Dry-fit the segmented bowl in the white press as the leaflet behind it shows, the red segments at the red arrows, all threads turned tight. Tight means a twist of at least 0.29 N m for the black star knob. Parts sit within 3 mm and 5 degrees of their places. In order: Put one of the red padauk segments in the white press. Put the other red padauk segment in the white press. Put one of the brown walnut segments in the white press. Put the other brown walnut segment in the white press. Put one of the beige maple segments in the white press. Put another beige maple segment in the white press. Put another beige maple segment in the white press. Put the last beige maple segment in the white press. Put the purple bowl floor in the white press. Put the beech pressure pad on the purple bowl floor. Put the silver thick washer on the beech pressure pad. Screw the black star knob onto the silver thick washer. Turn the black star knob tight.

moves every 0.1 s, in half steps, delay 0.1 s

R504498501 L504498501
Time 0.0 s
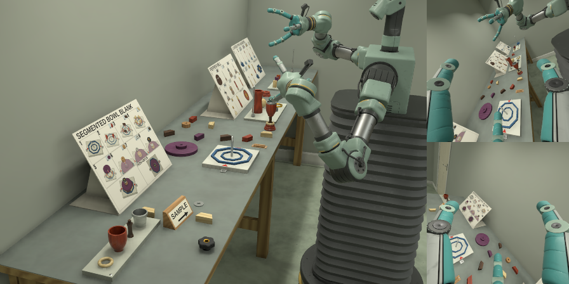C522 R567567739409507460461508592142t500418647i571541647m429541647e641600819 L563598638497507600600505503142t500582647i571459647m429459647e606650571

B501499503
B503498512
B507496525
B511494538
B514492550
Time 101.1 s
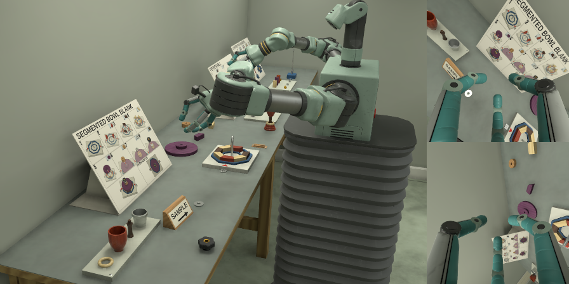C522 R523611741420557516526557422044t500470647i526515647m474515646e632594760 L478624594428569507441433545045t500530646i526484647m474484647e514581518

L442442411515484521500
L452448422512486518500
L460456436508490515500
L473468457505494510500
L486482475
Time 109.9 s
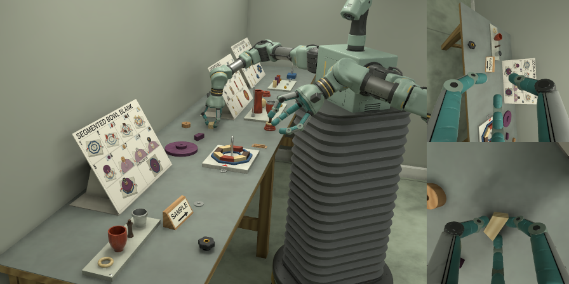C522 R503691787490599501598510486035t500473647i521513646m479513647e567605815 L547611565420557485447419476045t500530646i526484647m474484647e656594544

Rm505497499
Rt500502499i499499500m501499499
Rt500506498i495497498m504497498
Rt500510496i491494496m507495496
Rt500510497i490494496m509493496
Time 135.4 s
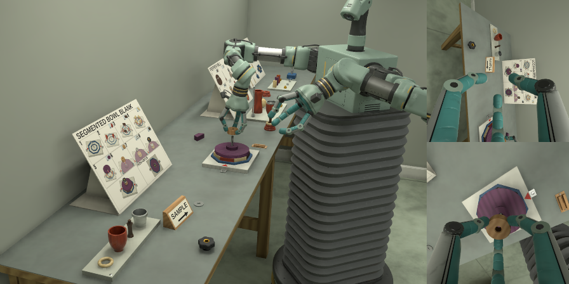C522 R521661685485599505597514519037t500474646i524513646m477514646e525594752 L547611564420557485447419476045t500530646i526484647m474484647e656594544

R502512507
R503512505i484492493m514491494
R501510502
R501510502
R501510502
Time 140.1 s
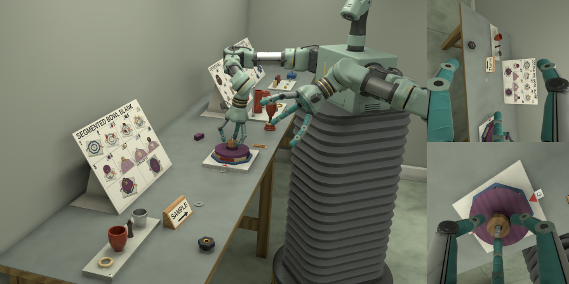C522 R521670686485599505597514519052t500466646i529517646m470517646e525600752 L547611564420557485447419476142t500582647i571459646m429459647e656594544

R486412527493502510500
R477418545489506518500
R469432556483508524500
R464448558477510529500
R468466553480508526500
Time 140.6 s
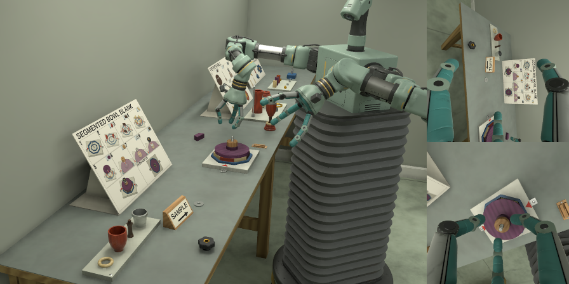C522 R515653695470595495595530512052t500466646i529517646m470517646e529592766 L547611564420557485447419476142t500582647i571459646m429459647e656594544

R475478545486506519500
R486486527493504510500
hold
R499496504
hold
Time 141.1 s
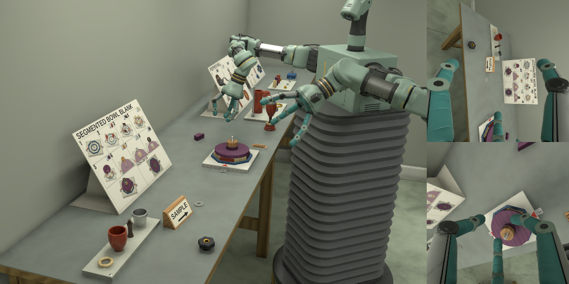C522 R512651699464593491593537508052t500466646i529517646m470517646e532592774 L547611564420557485447419476142t500582647i571459646m429459647e656594544

hold
hold
B501502496
B504509484
B510519468
B515528452
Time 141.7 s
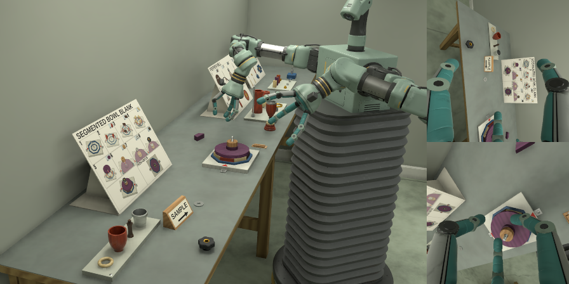C522 R512651702464593493593537504052t500466646i529517646m470517646e535592775 L541610566419557488446419479142t500582647i571459646m429459647e649594539

B519535439
B522539431
B523541428
B522540429
B520536435
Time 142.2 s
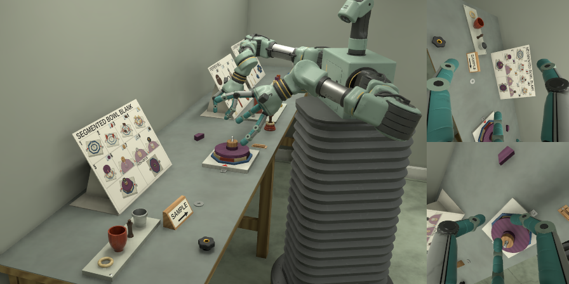C522 R513651709463593502591536482052t500466646i529517646m470517646e553592776 L509612570419558508442419491142t500582647i571459646m429459647e608594521

B517530447
B512522462
B506512479
hold
hold
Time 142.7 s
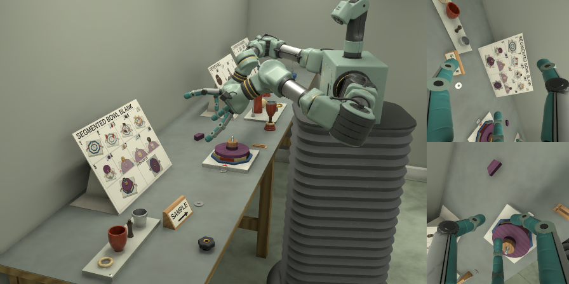C522 R514651714464593506589536472052t500466646i529517646m470517646e563592776 L493612576420558517441419499142t500582647i571459646m429459647e586594515

hold
hold
hold
hold
hold
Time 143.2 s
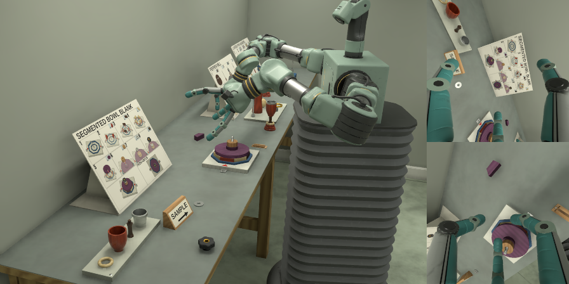C522 R514651714464593506589536472052t500466646i529517646m470517646e562592776 L494611576420558517441419498142t500582647i571459646m429459647e587594515

hold
hold
hold
R502498501
hold
R501494504 Lt500494500i495503500m504503500
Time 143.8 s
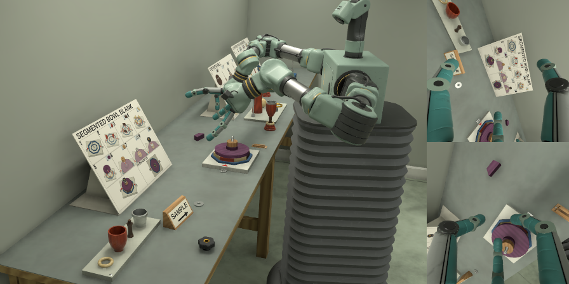C522 R514651714464593506589537472052t500466646i529517646m470517646e562592776 L494611576420557517442419498142t500582647i571459646m429459647e587594515

R499480518498500506500 L503504503499500498500t500488500i489506500m511506500
R496460536497502512500 L503510505499500496500t500488500i489506500m510506500
R494438559493504523500 L502518509498500491500t500491500i490506500m509505500
R491420574491504533500 L499524510498500487500t500494500i490506500m509505500
R490410587488506540500 L499530512496500484500t500495500i490506500m510505500
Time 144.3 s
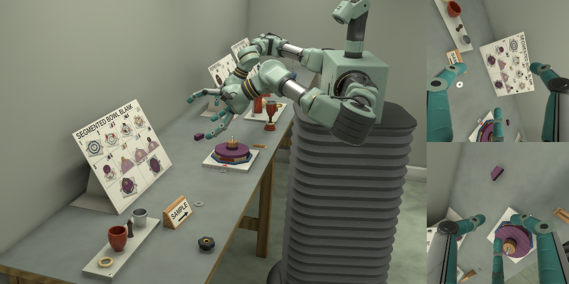C522 R513645720456590505585543470052t500466646i529517646m470517646e571590783 L494614577422560517439421499118t500567647i557467647m442466647e585594516

R488402592485506544500 L497536512495500482500t500495500i490506500m510505500
R486402594485506546500 L496540513495500480500t500493500i490506500m510506500
R486402594484504547500 L496546513495500480500t500492500i490506500m510506500
R487406588485504546500 L496548513495500480500t500492499i490506497m510506499
R489414582486502540500 L496552513495500480500t500492500i490506493m510506495
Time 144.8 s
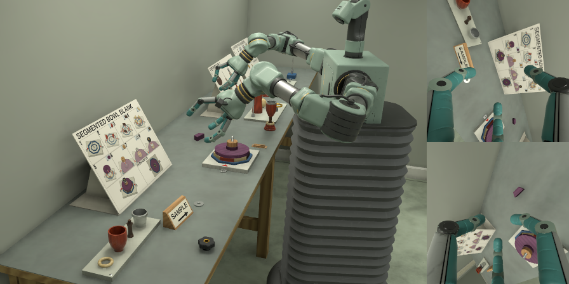C522 R509622741428569497564565460052t500466646i529517646m470517646e596593796 L493624580432572515428431502084t500556647i540477646m458476647e579594518

R491428568489502530500 L496552513495500480500t500491500i490506490m510506491
R491444552492502521500 L496552513497500480500t500491500i489506489m511507487
R496466530 L496552513497500480500t500488494i496502494m508505490
R499482512 L494552513497500482500t500488490i497502496m503502495
R501492502499500502500 L496554513495500480500t500488488m502501499
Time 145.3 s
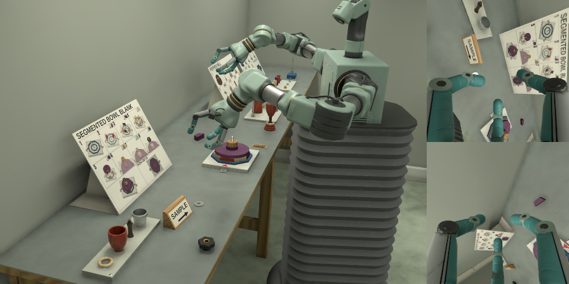C522 R507611751419558495554572456052t500466646i529517646m470517646e606595799 L492636583443581513418442503052t500539641i528484634m473485633e572595522

L496554513495500480500t500491495i498501498m503501499
L496552513495500480500t500497503i495503498m506503498e459500528
L496552513495498482500t500502501i499500500m500500499
L496552513495498482500t500500496m498499501
L496552513497500480500t500499496i501499501m498499501
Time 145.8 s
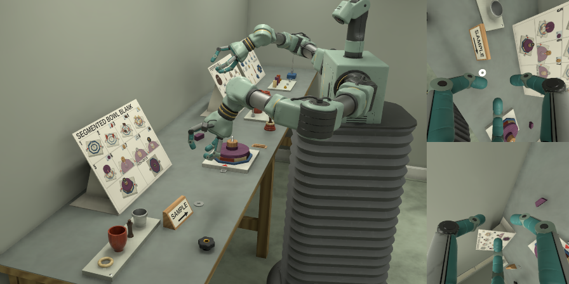C522 R507611751418557495553572456052t500466646i529517646m470517646e606595799 L491647585454588510412453505043t500533637i525486632m476486632e564596527

R502498499 L496552513497500480500t500499499i497502499m503502499
L494552513495500480500t500499499i501500500m499500500
L496552513495500482500t500499498i499501499m501501499
L496552513495500482500t500499498i502499501m498499501
L497552512497500480500
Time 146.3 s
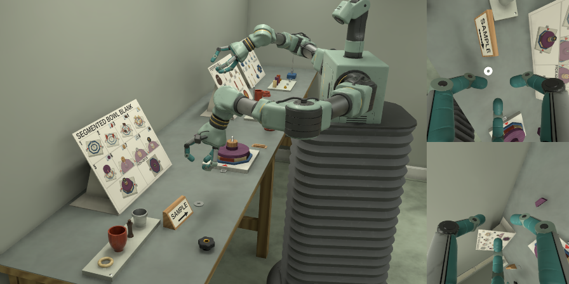C522 R507611751418557495553572456052t500466646i529517646m470517646e606595799 L490658588467594507406467506042t500531633i525486632m476486632e556599533

L496552513497500480500
L495554511495500480500
L495552511495500482500
L497550512495500482500
L497546510497500482500
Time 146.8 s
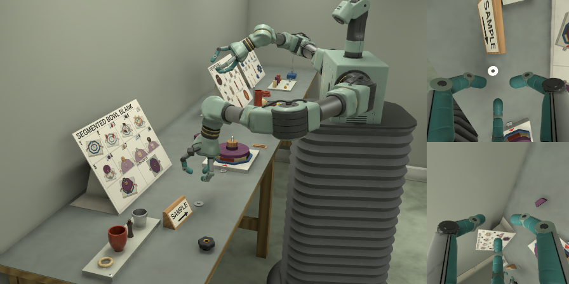C522 R507611751418557495554572456052t500466646i529517646m470517646e606595799 L489670591481598504402481507044t500530632i526485633m474485633e549602540

L498542508497500480500
L498538506497500480500
L498532506497500482500
L499528504496500484500
L499524502497500489500
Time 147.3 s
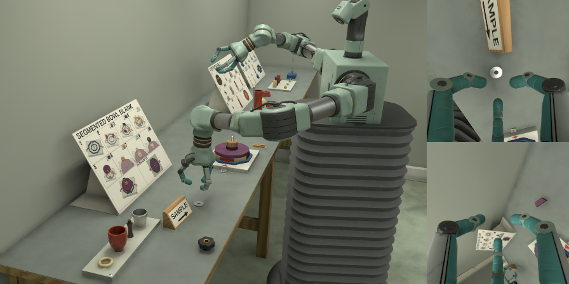C522 R507611751418557495553572456052t500466646i529517646m470517646e607595799 L489679592495600501400495507044t500530632i526485633m474485633e544605547

L500518500498500493500
L500510500
hold
L502500501500500500500
hold
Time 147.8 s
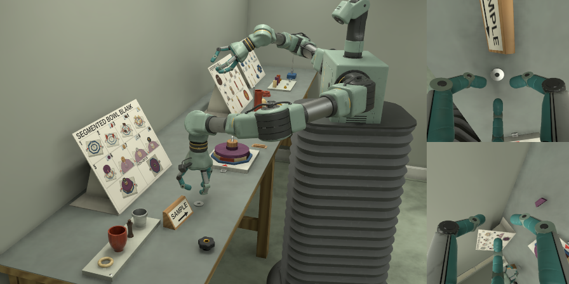C522 R507611751418557495553572456052t500466646i529517646m470517646e607595799 L488683593500600500400500507044t500530632i526485633m474485633e542607549

hold
hold
hold
L502496499
R502496494
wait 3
L501500498
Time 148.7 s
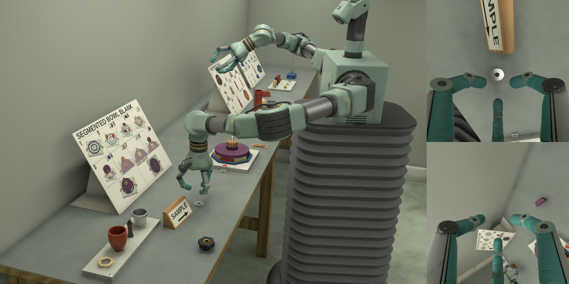C522 R506611751418557495554572456052t500466646i529517646m470517646e606595799 L488683593500600500400500507044t500530632i526485633m474485633e542607549

L503510497
L505524497
L505536497
R502498499 L505544497
L505546497
L502546499498500499500
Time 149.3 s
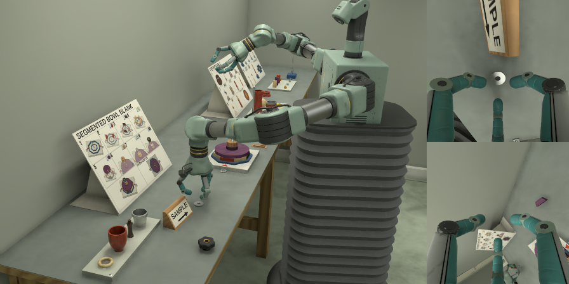C522 R506611751418557495553572456052t500466646i529517646m470517646e606595799 L489689592500600500400500507044t500530632i526485633m474485633e542611550

L502538499
L502530501
L502518499
hold
L502500499
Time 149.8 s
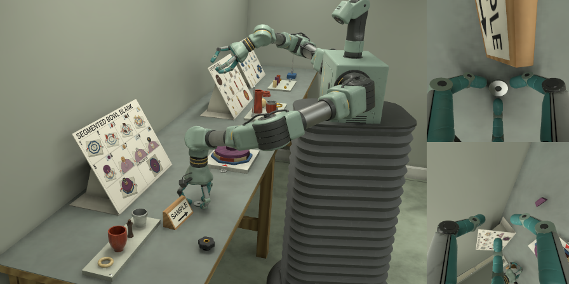C522 R506611751418557495554572456052t500466646i529517646m470517646e606595799 L489696592500600499400500507044t500530632i526485633m474485633e542615551

Lt500498500i496502500m504502500
Lt500497500i495502500
Lt500495500i495502500m504502500
Lt500495500i495503500m504502500
Lt500496500i496503500m504502500
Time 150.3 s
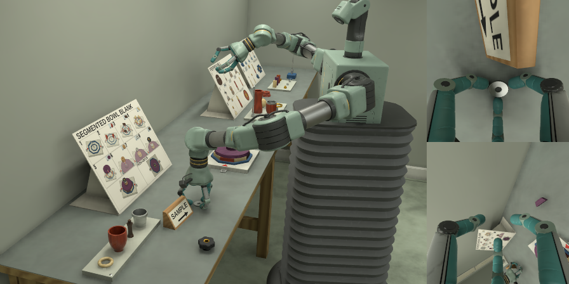C522 R506611751418557495553572456052t500466646i529517646m470517646e606595799 L489697592500600499400500507035t500526632i521488633m478487632e542615551

Lt500497500i496503500m504502500
Lt500497500i495503500m504502500
Lt500501500i499500500m501500500
Lt500499499i496502498m503502498
Lt500498498i495503496m505503496
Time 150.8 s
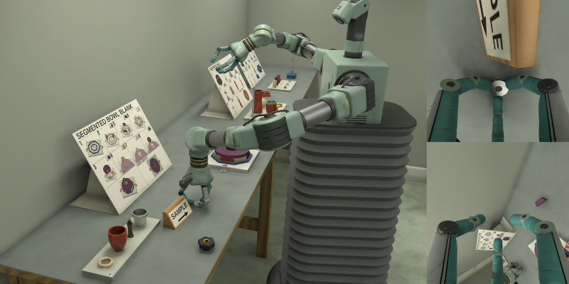C522 R507611751418557495553572456052t500466646i529517646m470517646e606595799 L489696592500600499400500507028t500524632i518490633m481489633e542615551

Lm505503497
Lm504502498
Li496502498
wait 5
L502478501
L505458506
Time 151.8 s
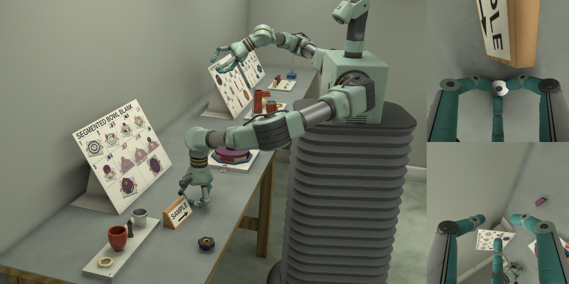C522 R506611751418557495554572456052t500466646i529517646m470517646e606595799 L489695592500600499400500507027t500524632i517491632m482489632e542614551

L510440524
L521438550
L531442580
L537446602
L542452616
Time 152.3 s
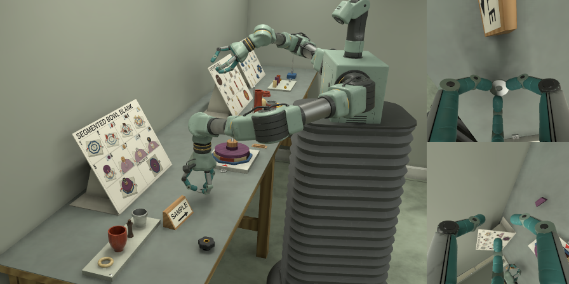C522 R507611751418557495553572456052t500466646i529517646m470517646e606595799 L493684604500600499400500507027t500524632i517491632m482489632e539608553

L542456620
L544460623
L544462623
L546464622502500499500
L546466622
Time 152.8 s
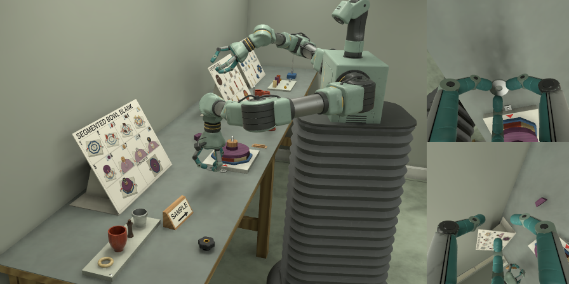C522 R506611751418557495553572456052t500466646i529517646m470517646e606595799 L502676630500600499400500507027t500524632i517491632m482489632e532605567

L544466621
L544466623
L544466623
L546466623
L546466623
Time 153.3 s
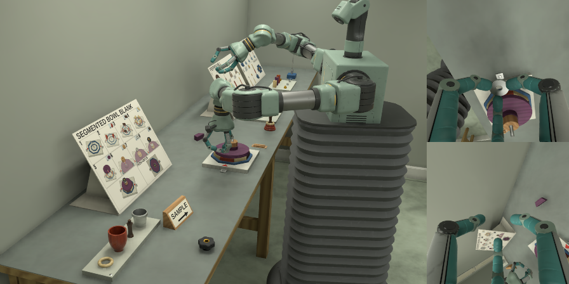C522 R506611751418557495554572456052t500466646i529517646m470517646e606595799 L511670656501600500400501507027t500524632i517491632m482489632e527603588

L544468623m503503499
L543472617
L539480609
L533490589
L527500566
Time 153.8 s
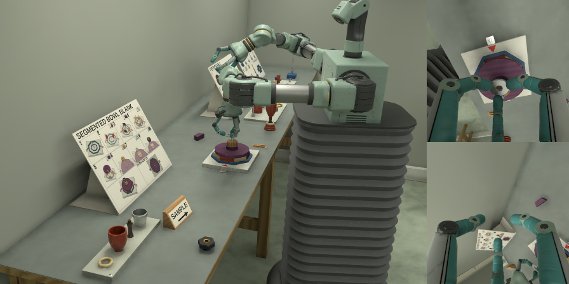C522 R507611751418557495553572456052t500466646i529517646m470517646e606595799 L519665681501600500400501507027t500524632i517491632m482490633e526601611

L517504536
hold
hold
hold
L502496499
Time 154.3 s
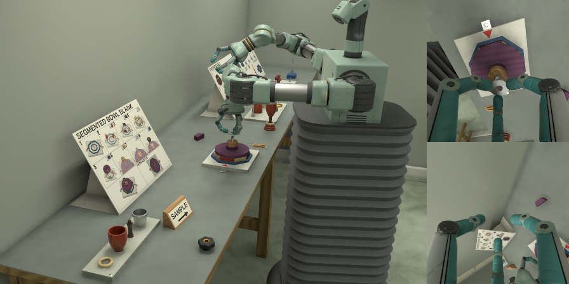C522 R506611751418557495554572456052t500466646i529517646m470517646e606595799 L521666686501600500400501507027t500524632i517491632m482490633e527601615

hold
L502498499
L506502495
L506508495
L506510495
L505510497
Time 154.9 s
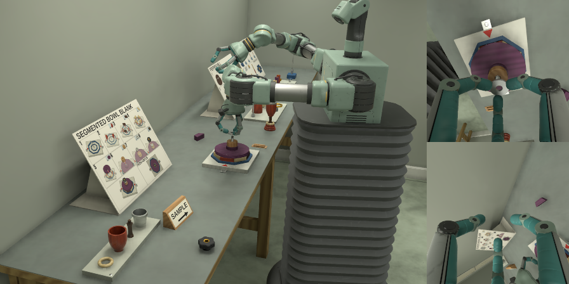C522 R507611751418557495553572456052t500466646i529517646m470517646e606595799 L522667685501600500400501507027t500524632i517491632m482490633e527602615

L503508497
L502508499
L502508499
L502510499
L503516497
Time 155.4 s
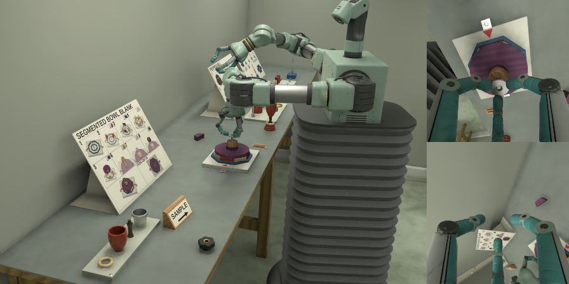C522 R507611751418557495553572456052t500466646i529517646m470517646e606595799 L522669685501600500400501507027t500524632i517491632m482490633e527604615

L503520497
L503522497
L501518498t500499499i498501499m502502498
Lt500500499i499500500m501500500
Lt500502500i501499500m499499500
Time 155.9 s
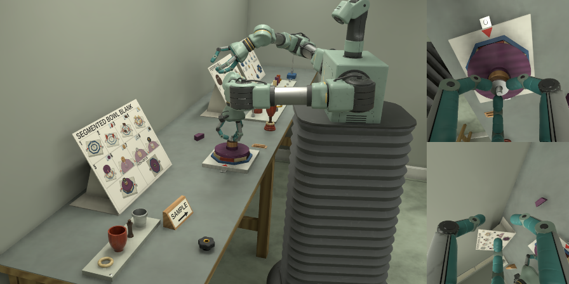C522 R506611751418557495554572456052t500466646i529517646m470517646e606595799 L522674685501600500400501507027t500524632i517491632m482490633e527607615

Lt500503500i503498500m497498500
Lt500505501i504498500m496498500
Li507496500m494497500
Lm495497500
hold
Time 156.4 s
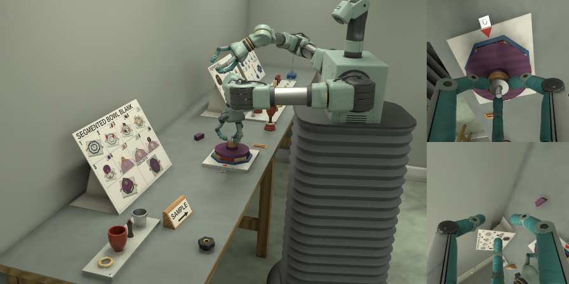C522 R506611751418557495553572456052t500466646i529517646m470517646e606595799 L522674685501600500400501507039t500529633i523487632m476487633e527607615

hold
hold
L503482497
L503466497
L502448494
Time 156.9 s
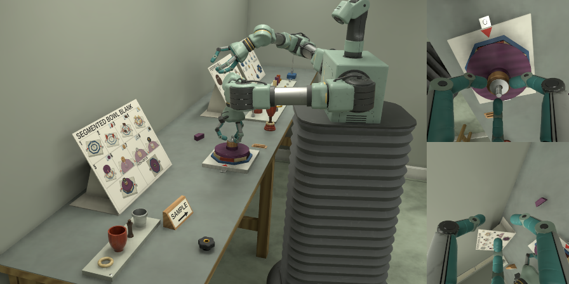C522 R506611751418557495554572456052t500466646i529517646m470517646e606595799 L522672685501600500400501507042t500529633i525486633m475485633e527605615

L501442488
L499446481
L499458475
L500474479
hold
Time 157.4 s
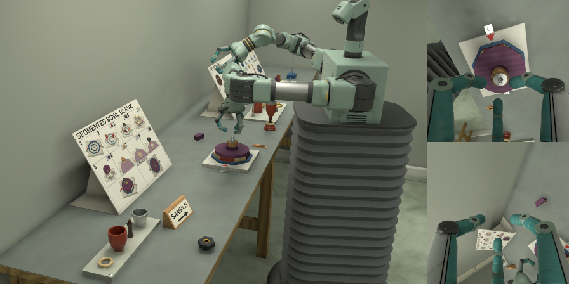C522 R507611751418557495553572456052t500466646i529517646m470517646e606595799 L521662682500600500400500507042t500529633i525486633m475485633e526599612

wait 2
Li500499500
Lt500506506i506496506m495497506
Lt500520513i520488514m481489514
Lt500538514i531482514m469482514
Lt500540508i535480508m465480508
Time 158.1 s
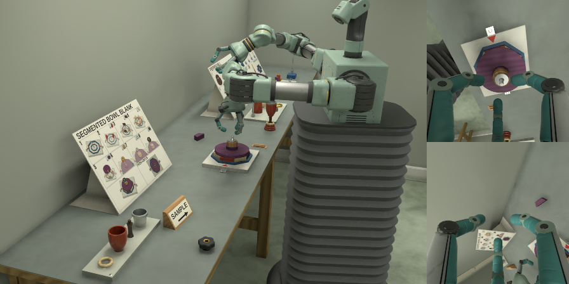C522 R507611751418557495553572456052t500466646i529517646m470517646e606595799 L521662682501600500400501507070t500543643i538478643m463479643e526599611

Lt500529501
Lt500517498i516491498m484491498
hold
hold
hold
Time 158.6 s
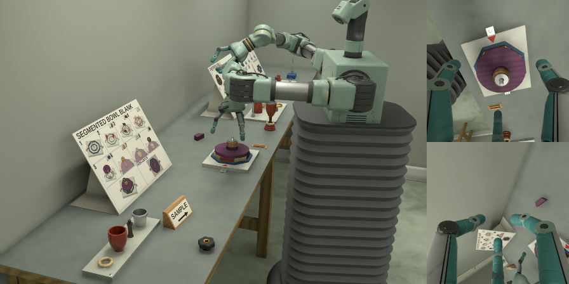C522 R507611751418557495553572456052t500466646i529517646m470517646e606595799 L521662682501600500400501507142t500582647i570459647m430459647e526599611

L498498477t500494500i496502500m503502500
L493500450500498500500t500486500i490506500m510506500
L487502415500496500500i490506500m510506500
L485502392500494500500t500491500i491505500m509505500
L482504376500494500500t500494500i491505500m509505500
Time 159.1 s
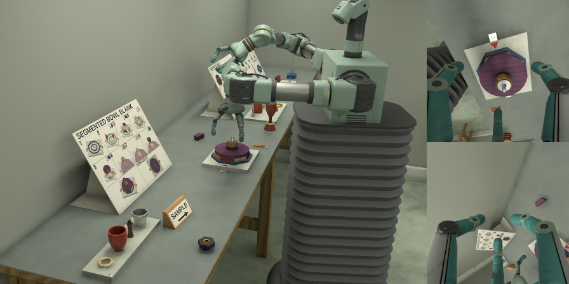C522 R506611751418557495554572456052t500466646i529517646m470517646e606595799 L520662673500600500400500506123t500569647i560465647m439465647e526599600

L482504368500492500500i490506500m509505500
L480504365500492500500t500495500i491505500m509505500
L480504365500492500500t500494500i490506500m509505500
L480504365498494499500t500492500i490506500m509505500
L480504365498494499500t500492500i490506500m509505500
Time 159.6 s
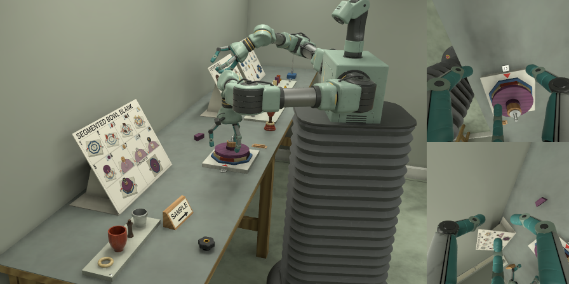C522 R507611751418557495553572456052t500466646i529517646m470517646e606595799 L515664646500600500400500500097t500560647i547473647m452473647e530598574

L481504363498492499500t500492500i490506500m510505500
L481504363500492500500t500492500i491505500m510506500
L481504363500492500500t500492500i495503500m504503500
L480504365499492502500t500489500i497502500m505503500
L480504365499492502500t500496500m502501500
